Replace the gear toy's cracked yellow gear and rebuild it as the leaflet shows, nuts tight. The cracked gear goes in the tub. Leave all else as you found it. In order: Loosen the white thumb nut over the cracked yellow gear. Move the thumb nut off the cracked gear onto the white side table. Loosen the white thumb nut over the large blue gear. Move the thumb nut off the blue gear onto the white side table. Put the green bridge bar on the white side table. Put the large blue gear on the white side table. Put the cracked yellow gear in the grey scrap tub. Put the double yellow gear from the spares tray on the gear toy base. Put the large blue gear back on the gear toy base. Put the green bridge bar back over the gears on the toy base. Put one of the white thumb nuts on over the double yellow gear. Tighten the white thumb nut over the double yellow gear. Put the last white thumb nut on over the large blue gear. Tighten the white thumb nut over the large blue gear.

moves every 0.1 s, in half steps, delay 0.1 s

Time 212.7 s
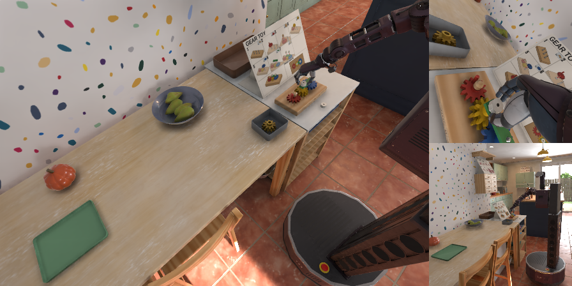C553 R590677463500600500404500529032t513517604i520562605m505561605r492533555l482533550e663595436

R502498498500432500500e524596494
R502500498500420500500
R502500498500406500500
R496498496500398502500t500505500i500496500m500496500
R498498494500428502500
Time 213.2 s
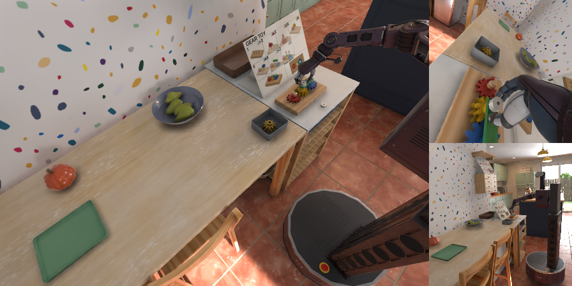C553 R591676463500600500407500463032t513517604i520562605m505561605r492534555l482533550e663614436

R498498496500468502500i500496500
R502498498502492500500t500503500i500499500
R500498498502504498500t501514496i500494498m500494498r499500499l500500499
R500500498502544498500t502524492i499488497m500489496r500500497l500500498
R500500498502586498500t502525490i499487496m500488495l501500498e578474502
